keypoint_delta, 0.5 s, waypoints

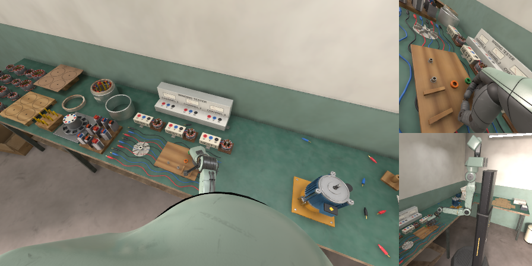R -22 918 451, -2 100 4, -28 -4 96, 0, tips 22 41 128, 25 68 130, 8 53 82, -14 49 74. Base. Head 19 54. Camera 923, 0 81 58, 100 0 0

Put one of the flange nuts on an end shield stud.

R624381470496501500508501502t500502499i500498499m500500501r500500500 B500500500 E499500
